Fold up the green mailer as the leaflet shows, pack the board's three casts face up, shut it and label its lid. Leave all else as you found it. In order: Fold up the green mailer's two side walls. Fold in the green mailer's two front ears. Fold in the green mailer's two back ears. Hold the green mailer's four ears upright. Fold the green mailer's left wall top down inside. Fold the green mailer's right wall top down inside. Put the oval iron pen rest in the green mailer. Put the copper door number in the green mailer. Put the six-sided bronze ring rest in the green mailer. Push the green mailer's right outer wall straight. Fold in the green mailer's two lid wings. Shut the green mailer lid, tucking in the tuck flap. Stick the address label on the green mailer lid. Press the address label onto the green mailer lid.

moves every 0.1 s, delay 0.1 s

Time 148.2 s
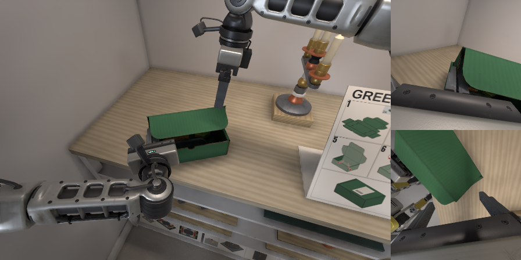C545 R513570350495599484506516599107e570519318 L469591339475516595596496526002e413569273 E488546

R469528491486478496500
R482531495493488498500
R493520498
R498507500
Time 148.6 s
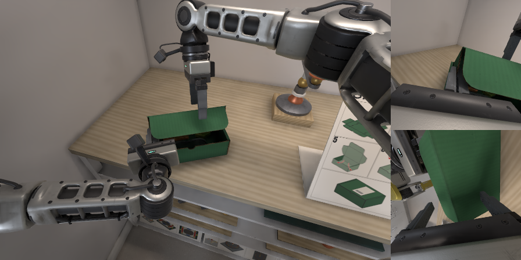C545 R502579346507594466480535592110e555525320 L469591339475516595596496526002e414569273 E488546

R500501501501500500500
hold
R500501501
R500505503501501500500
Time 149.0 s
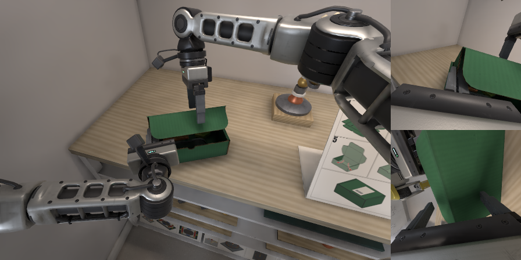C545 R501581346508594467478534591110e554526320 L469591339475516595596496526002e413569273 E488546

R501510504502501500500
R501512504502500501500
R500510503502500501500 L500502501499501500520
R500505502
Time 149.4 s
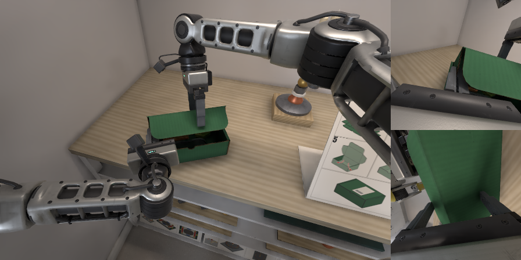C545 R501585347507595469479532592110e554528320 L469591339475516595596496526002e413569273 E488546

hold
hold
L500499495
L502497479501501501500
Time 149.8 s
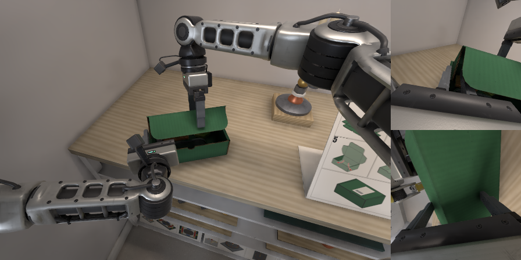C545 R501586347507595469479531593110e554528320 L469591339476517595597496525022e413569273 E488546

L498496469499502500500e491501493
L481498476491503496500e472490487
R500501500501500500490 L467498490483503493504e458478482
R499504501505500501500 L469496501476503491500e461472484
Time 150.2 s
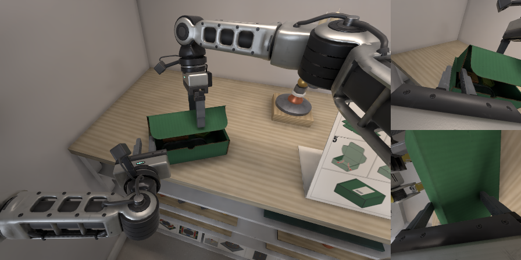C545 R501585347507595470479531593108e554528320 L465590329480526594597495523022e407568269 E488546

R499507501509500502490 L479492508472503489508e470467492
R500509502511500502500 L486489511470503489500e479466498
R500509503511500502492 L490489509473503490500e486471500
R500509503510500502500 L495493505484502494500
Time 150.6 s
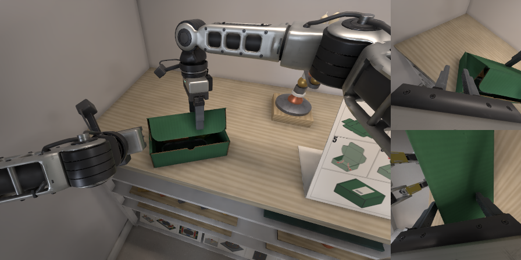C545 R501588348504599484478516596083e560527320 L455586332492567574597487522030e393552265 E488546

R500510502510500502500
R500511501510500502500e513498498
R501513499508500502497e510500499
R501514498506500501500e507501499
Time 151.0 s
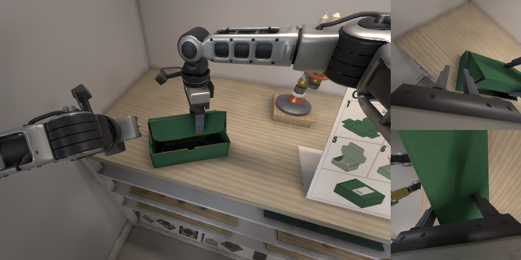C545 R501592348500600499478501598081e566527319 L455585333494570571597487522030e392551265 E488546

R501516496503500500500
R502517495
R502517494496500499506
R502514494491500498500
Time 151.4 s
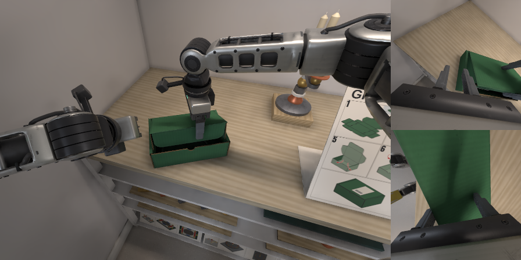C545 R501596347499600504478496597087e567528319 L455585333494570571597487522030e392551265 E488546

R502512494486500497505 L500501501
R502510495484500497500
R502509496484500497500
R502511496484500496500
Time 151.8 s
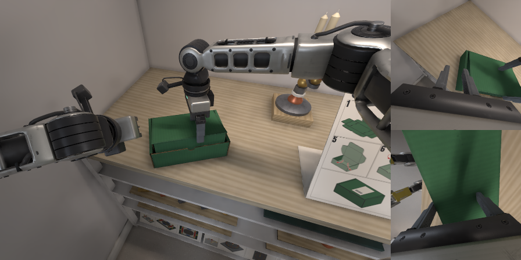C545 R501597346502599489478512597094e563530320 L455585333494570571597487522030e392551266 E488546

R501513496485500496500
hold
R501502497495500499500
R501489497501500501500
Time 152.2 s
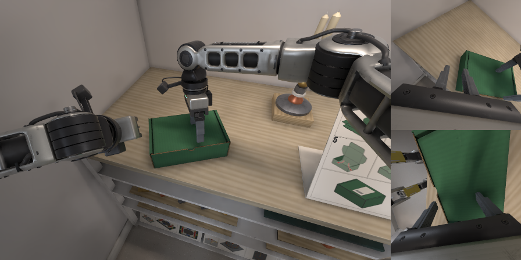C545 R501598345505598478479522595092e559532320 L455585333494570571597487522030e392551265 E488546

R501479498505500501500
R500482499
R500493499501500500500
hold
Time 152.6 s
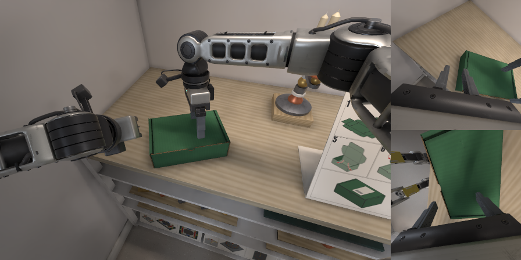C545 R502592344504599483479517596092e562529320 L455585333494570571597487522030e392551265 E488546

hold
hold
R507483493504517503488e524488496
R514466486509535507476e548478490
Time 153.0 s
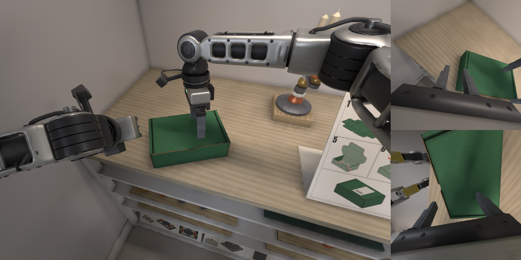C545 R503590343501599485487515598080e567527319 L455586332494570571597487522030e393551265 E488546

R519457483512542509500e555475484
R519457483512542509487e550477480
R519458484511543508500e543478478
R520457484510543508488
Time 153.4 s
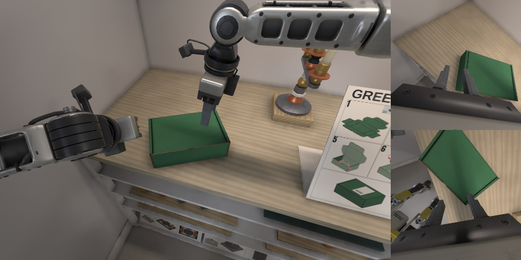C545 R510574337486599505539501592055e584519314 L455585332494570571597487522030e392551265 E488546

R521457483510542508500
R521457484511542508488
R521458484511543508500
R521460485510540508500
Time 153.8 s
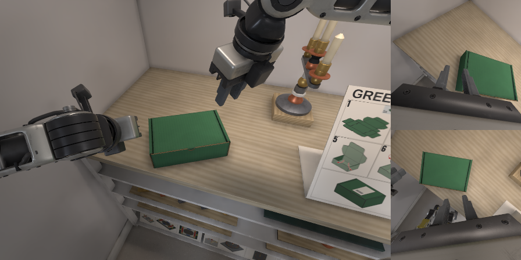C545 R519555331485594530586497551031e597511305 L455585332494570571597487522030e392551265 E488546

R514475491506525505500e506486490
R505492497502509501500e501491496
Re499497500
hold
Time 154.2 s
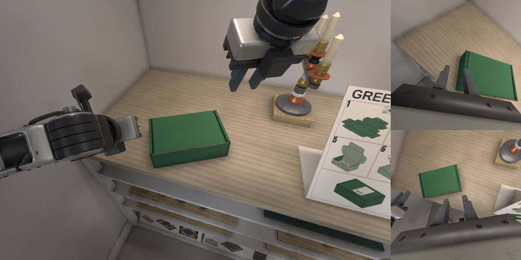C545 R523547327490591541597500523031e600505300 L455585332494570571597487522030e392551265 E488546

R500500500500500500500
B500500493
B500500481
R501500500 L501500500 B500500466
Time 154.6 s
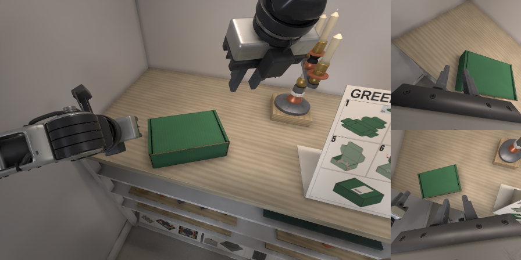C545 R523547327491591541597500522031e600505301 L455585332494570571597487522030e392551264 E488546

B500500454
L501500500 B500500443
R501500500 L501500501 B500500435
B500500429
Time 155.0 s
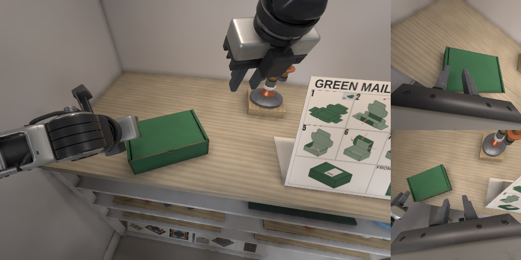C545 R524547327491591541597500523031e598505303 L455585333494570571597487522030e391551262 E488546

L501500500 B500500425
B500500424
B500500427
B500500432
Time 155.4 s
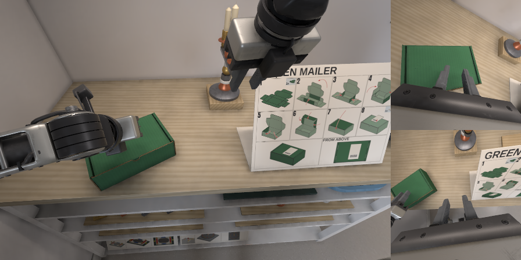C545 R524547327490591541597500523031e601505300 L455585333494570571597487522030e393551265 E488546

B500500439
B500500448
B500500459
R499500500 L499500500 B500500472
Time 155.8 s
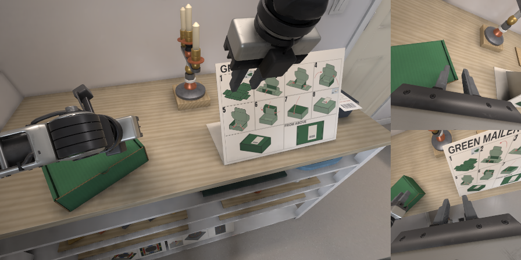C545 R524547327490591541597500523031e599505302 L455585333494570571597487522030e392551264 E488546

B500500487
R498500500 L498500499
L498500499500500499500
hold
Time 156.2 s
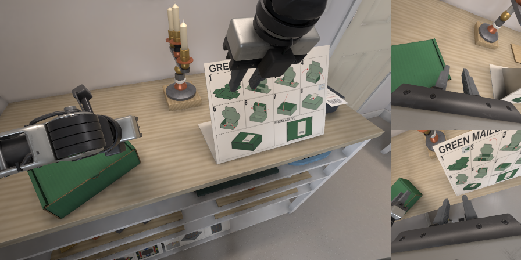C545 R523547327490591541597500523031e600505300 L455585332494570571597486522030e392551265 E488546

hold
R509493523509506504500
R518486546518511508500
R523483554521514510500
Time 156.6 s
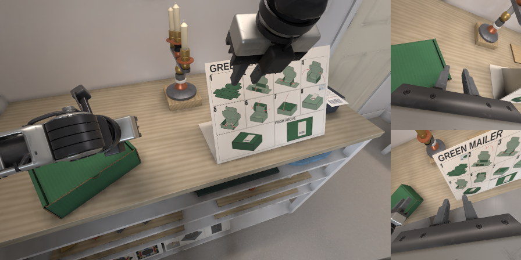C545 R526545334490586550599502517031e602506300 L455585332494570571597486522030e392551265 E488546

R524483554522514510500
R524482554523514510500
R526481552523514509500e510509492
R532479547523513506500
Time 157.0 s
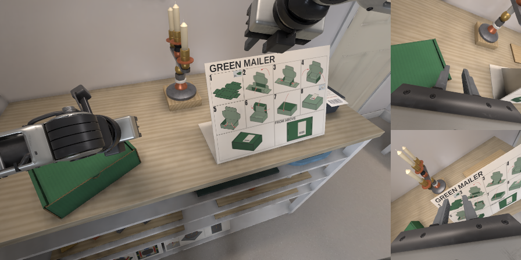C545 R537536360492562578599516497031e609512295 L455585332494570571597486522030e392551265 E488546

R537477541524511504500
R543476535524510502500
R547475532525510500500
R548475529525510498500
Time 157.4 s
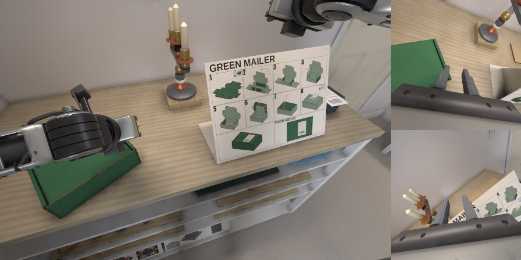C545 R551527374502535594597522490031e613516291 L455585332494570571597486522030e392551265 E488546

R548475525525509496500e511510486
R550474518526508492500e512509483
R552474510526507487500
R552478503525505481500
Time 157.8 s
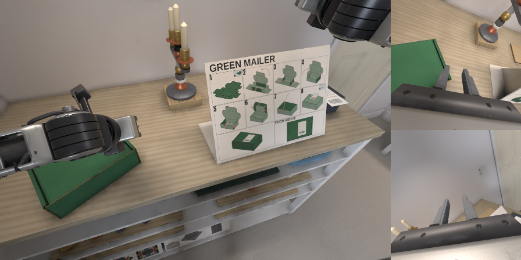C545 R572516384515497599597519485031e619521285 L455585332494570571597486522030e392551265 E488546

R550482497524504476500
R544491491520501470500
R536502486515499464500
R531516483509499460500
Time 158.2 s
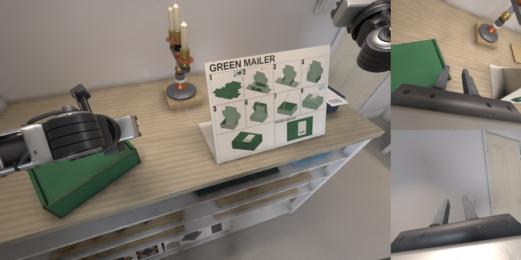C545 R593511383510461592598486484031e625528273 L455585332494570571597486522030e392551265 E488546

R527527482503499459500
R524538482496499461500
R523546483492499462500
R524548483489500465500
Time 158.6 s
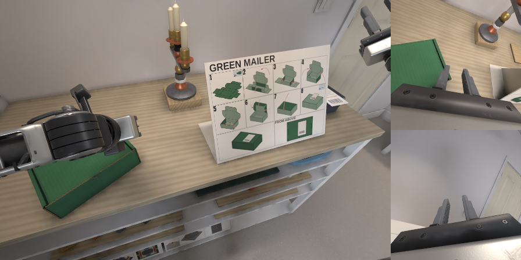C545 R604524375484461591575435485031e629531258 L455585332494570571597486522030e392551265 E488546

R526547482488502468500
R530544480487503471500e500495475
R532543479486503474500e500493478
R534543478486503476500e499490482
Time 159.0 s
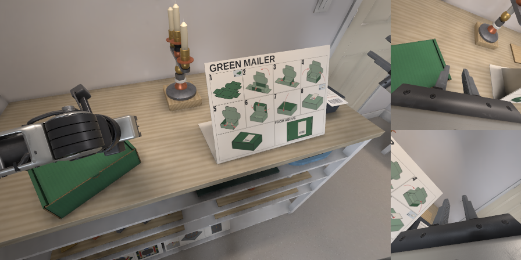C545 R619547366475492597533405500031e630529244 L455585332494570571597486522030e392551265 E488546

R534542479486504477500
R531541484488504479500
R525539492490503483500
R515537504494502488500
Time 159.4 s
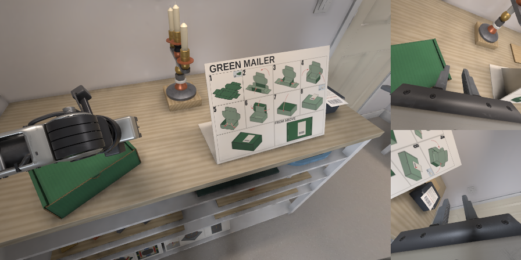C545 R631563360481513597506401515031e630526241 L455586332494570571597486522030e392551265 E488546

R506534515497501493500
R500531524
R497531528501501500500
R496530530503501500500
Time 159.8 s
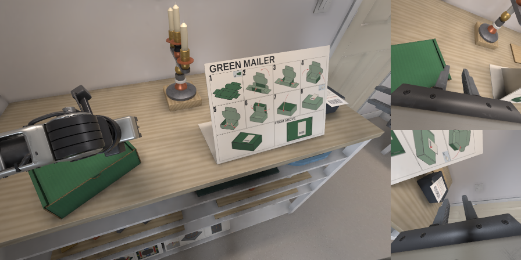C545 R633579368483518597497402518031e630530256 L455586332494570571597486522030e392551265 E488546

R496528529
R497518519501500500500
R499507507
hold
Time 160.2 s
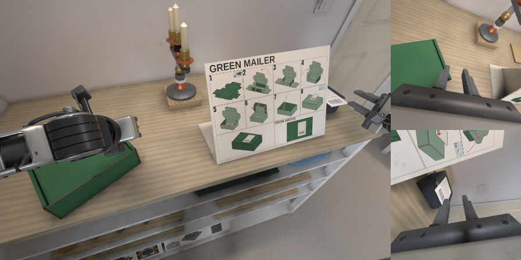C545 R632587377483516597497401516031e627533269 L455586332494570571597486522030e392551265 E488546

hold
R503516502504500501500
R507531504508499501497
R506533508507499501500
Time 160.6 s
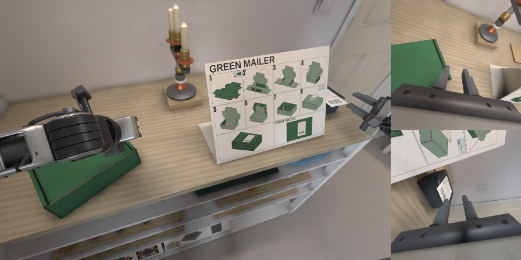C545 R633591377483512598498401512031e626534272 L455586332494570571597486522030e392551265 E488546

R503523513505499501500
R499513518503500500496
R497508521
R497504515
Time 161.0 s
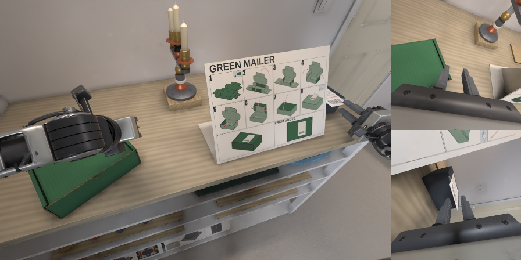C545 R633600383481505598499400505024e617545285 L455586332494570571597486522030e392551265 E488546

R499501506
hold
R501499500500500500476
hold
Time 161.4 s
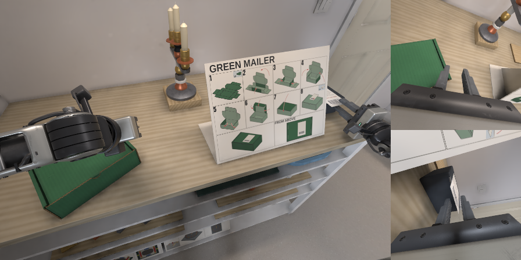C545 R633600386482505598499400505000e614548288 L455586332494570571597486522030e392551265 E488546

hold
hold
R500499500
R500488498
R501476496
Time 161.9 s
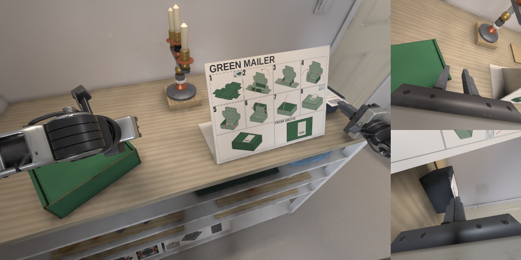C545 R633600386482505598499400505000e614548288 L455586332494570571597486522030e392551265 E488546

R502471493
R502471491
R502475484
R504479474
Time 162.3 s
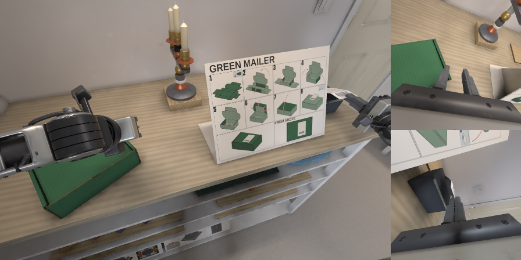C545 R634588383482505598499400505000e623536277 L455586332494570571597486522030e392551265 E488546

R506483464
R507485458
R507486457
R507487460
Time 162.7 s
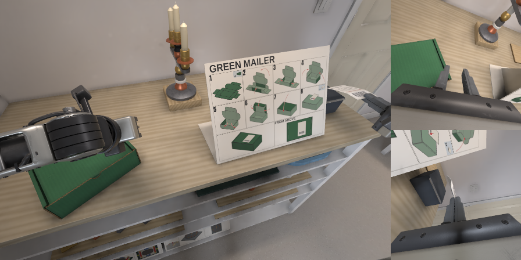C545 R636581369482505598499400505000e628532263 L455586332494570571597486522030e392551265 E488546

R504492475
R501498491
hold
hold
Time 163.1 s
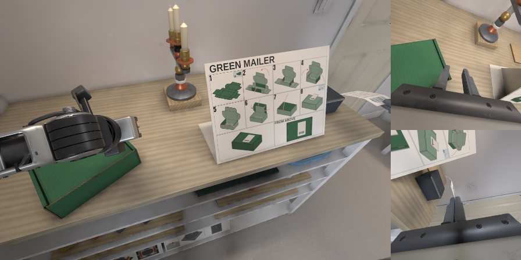C545 R638578358482505598499400505000e630529251 L455586332494570571597486522030e392551265 E488546

hold
hold
R475505484499489500500
R449510467499477500500
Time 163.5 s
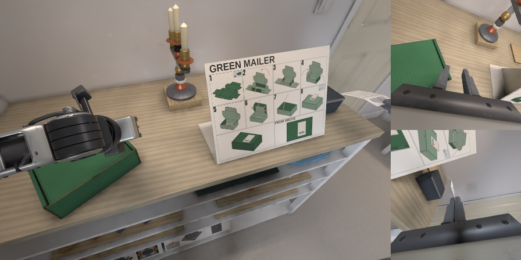C545 R634579356476506597498400505000e630528250 L455586332494570571597486522030e392551264 E488546

R439512458499472500500e501496490
R438513459500472500500
R438512461500474500500
R436510464499477500500
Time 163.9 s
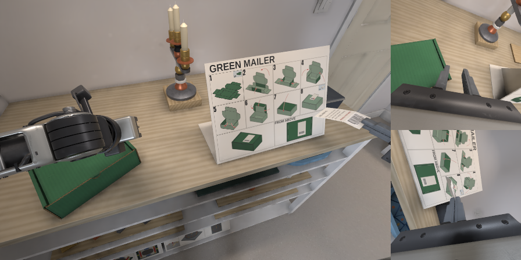C545 R612583340445506583496400505000e630527248 L455586332494570571597486522030e392551265 E488546

R435506470499481500500e500498496
R434504475500486500500e500500496 L498500499499499499500
R433502479501489500500e500501500 L487499497495497497500
R432501481500491500500e499499509 L475498495490493495497
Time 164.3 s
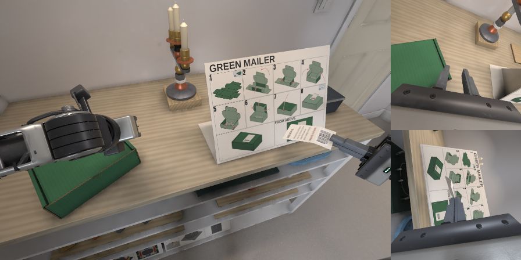C545 R581586327425507566495400504000e630525246 L453585332494572569596485524030e391550263 E488546

R432502482500492500500e500501514 L469499493487491493500
R433502482500492500500e500507516 L469499492486491493500
R434501482500492500500 L469498492487492493500
R434501482500492500500 L469497493487492493500
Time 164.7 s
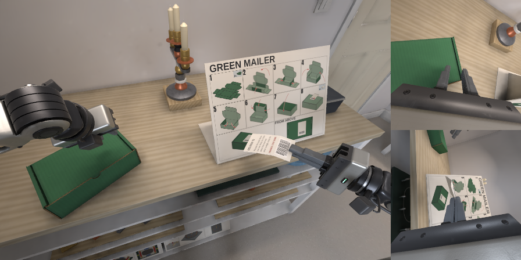C545 R556586319419507558495400504000e630527251 L441585329494583555591481538027e386547258 E488546

R434501482500492500500 L469498493487491493500
R434502483500493499500 L470498493486491493500
R437502487500495499500 L470498492486491493500
R439500492 L470497492487491493497
